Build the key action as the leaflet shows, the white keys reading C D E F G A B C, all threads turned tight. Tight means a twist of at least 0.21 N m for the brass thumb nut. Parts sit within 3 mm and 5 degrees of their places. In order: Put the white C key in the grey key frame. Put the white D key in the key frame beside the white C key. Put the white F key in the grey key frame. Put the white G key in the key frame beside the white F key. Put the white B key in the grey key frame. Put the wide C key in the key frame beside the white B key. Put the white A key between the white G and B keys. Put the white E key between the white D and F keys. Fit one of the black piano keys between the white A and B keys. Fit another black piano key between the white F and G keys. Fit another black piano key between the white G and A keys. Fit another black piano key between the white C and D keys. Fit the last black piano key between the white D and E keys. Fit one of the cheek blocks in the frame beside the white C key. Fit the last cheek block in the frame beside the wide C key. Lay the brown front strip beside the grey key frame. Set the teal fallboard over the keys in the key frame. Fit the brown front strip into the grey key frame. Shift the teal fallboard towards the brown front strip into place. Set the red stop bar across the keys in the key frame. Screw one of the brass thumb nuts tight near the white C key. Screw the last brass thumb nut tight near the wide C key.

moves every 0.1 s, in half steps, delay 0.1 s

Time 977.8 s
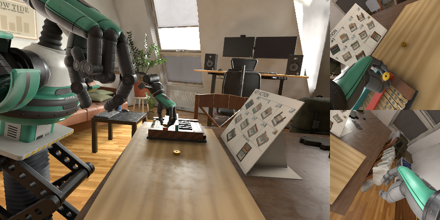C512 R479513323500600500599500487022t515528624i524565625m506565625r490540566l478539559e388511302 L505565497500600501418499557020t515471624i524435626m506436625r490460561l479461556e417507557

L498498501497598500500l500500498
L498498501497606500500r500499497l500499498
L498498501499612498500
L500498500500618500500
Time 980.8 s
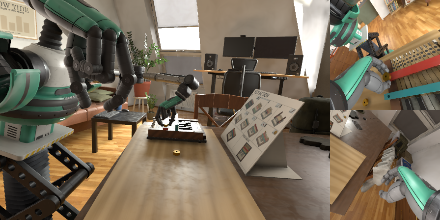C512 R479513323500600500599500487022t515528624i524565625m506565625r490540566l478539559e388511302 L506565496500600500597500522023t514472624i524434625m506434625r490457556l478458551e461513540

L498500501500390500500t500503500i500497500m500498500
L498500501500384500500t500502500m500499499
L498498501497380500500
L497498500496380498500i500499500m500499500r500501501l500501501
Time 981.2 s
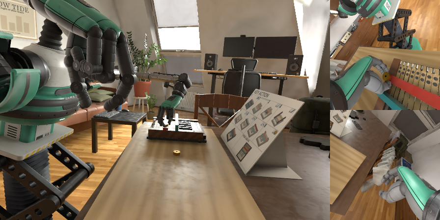C512 R479513323500600500599500487022t515528624i524565625m506565625r490540566l478539559e388511302 L506565497501600501559499581028t515475624i524431625m506432625r490457556l478458551e449513548

L497498500497380500500r500501502
L497498500499380498500l500501501
L499500498499386498500t500501500r500501506l501501505e406482521
L497500497497392497500l501501505
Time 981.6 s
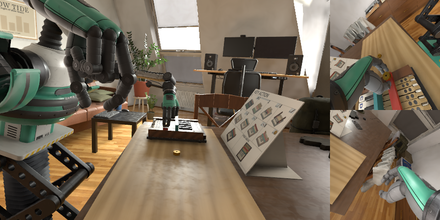C512 R479513323500600500599500487022t515528624i524565625m506565625r490540566l478539559e388511302 L505565497500600501480499598029t515475624i524431625m506431625r490458558l478459552e429509556

L497500497496398498500r500501503e439492506
L497498497499404498500r500500502l500500502
L499498496499408498500r500500502l500500502
L498500494500408500500r500500502
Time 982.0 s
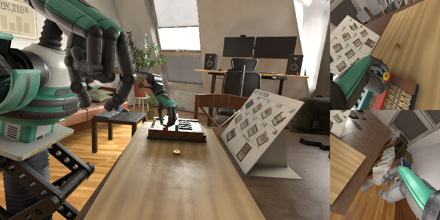C512 R479513323500600500599500487022t515528624i524565625m506565625r490540566l478539559e388511302 L505565497500600500421500561030t514476624i524431625m506431625r490459563l478460557e417507557

L500500497500406500500r500500502
L502498499502398499500l501500501
L502500499502388499500r500501501
L502498499502394499500
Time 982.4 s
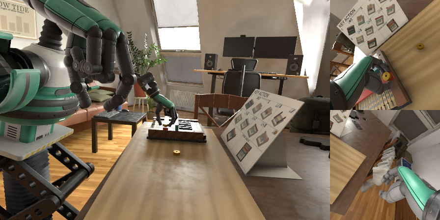C512 R479513323500600500599500487022t515528624i524565625m506565625r490540566l478539559e388511302 L505565497500600500400500500030t514476624i524431625m506431625r490459565l479461559e420507557

L502498499502410499500
L500500500503440500500
L499500498503472500500
L498500501501492502500
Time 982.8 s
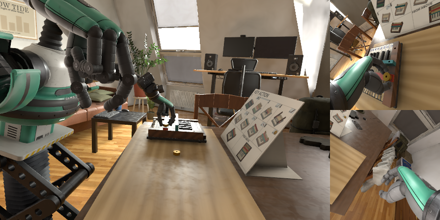C512 R479513323500600500599500487022t515528624i524565625m506565625r490540566l478539559e388511302 L505565496502600499419501442030t515476624i524431625m506431625r490460566l479461559e437512554

hold
hold
L499500498501506502500t500498501i500503500m500503500
L500500497501512502500t500496501i500505500m500505500
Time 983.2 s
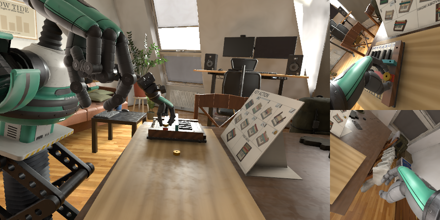C512 R479513323500600500599500487022t515528624i524565625m506565625r490540566l478539559e388511302 L505565497501600500421501439030t515476624i524431625m506431625r490460566l479461559e438512553

L499500498501528502500i500505500
L499500498500546500500t500494500i500505500m501500500
L497500500498572501500t500494500
L499500498498594501500t500497499i499502499m500502499
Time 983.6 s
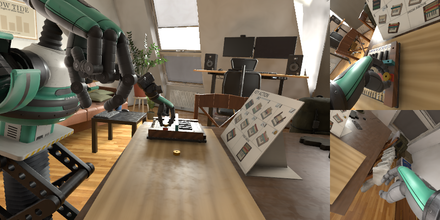C512 R479513323500600500599500487022t515528624i524565625m506565625r490540566l478539559e388511302 L505565496500600501411500454022t515472625i524435626m506434625r490460566l479461559e433511555

L497500500498602501500t500494498i499503499m500506498r500499499l500500499e417484514
L498500501497602500500t500490496i499506498m499508497r500500497l500500497
L498498501497598500500
L500498503497596497500m500507498r500500497l501500497
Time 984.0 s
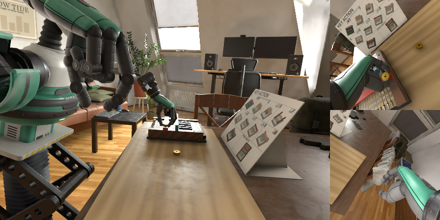C512 R479513323500600500599500487022t515528624i524565625m506565625r490540566l478539559e388511302 L505565496498600501402498519020t515470624i524436625m506434625r490460565l479460558e419507557

L501496502497594497500r500500497
L501496502497596500500r500500497l500500498
L501496502498598501500r500500497l500500498
L501498502498604501500
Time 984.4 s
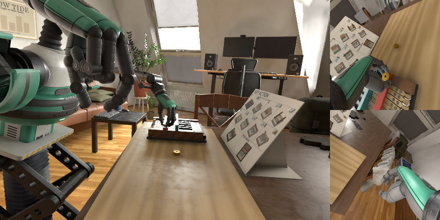C512 R479513323500600500599500487022t515528624i524565625m506565625r490540566l478539559e388511302 L505565497499600501433499575020t516470624i524436625m506435625r490460561l479460555e419507557

L501498502497612500500r500499497l500499498
L501496502497620500500
L503496500498622501500e606514466
L502496499501622502500t499490498r499499499l500499499
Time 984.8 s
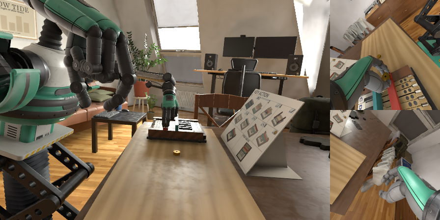C512 R479513323500600500599500487022t515528624i524565625m506565625r490540566l478539559e388511302 L505565497500600501503499600020t516470624i524436625m506435625r490459557l479460552e434510554

L502496499501620502500
L502496499501620502500
L503496497501622502500r500498499
L502496496501610502500e564500452
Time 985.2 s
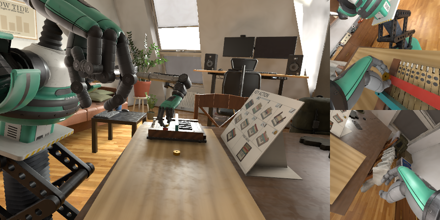C512 R479513323500600500599500487022t515528624i524565625m506565625r490540566l478539559e388511302 L505565497500600500575500566020t516470624i524436625m506435625r490459557l478459551e453513546

L500496497501592502500
L500496497501562502500
L500496497501530502500
hold
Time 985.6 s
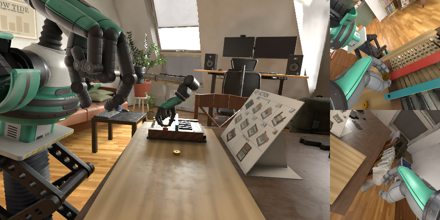C512 R479513323500600500599500487022t515528624i524565625m506565625r490540566l478539559e388511302 L506565496500600500600500509020t516470624i524436625m506435625r490457556l478458551e463513539

Lt497490497
L499496498
Lt498493498i499503499m500504498
L499496498500496500500t500498500i500501500m500501500
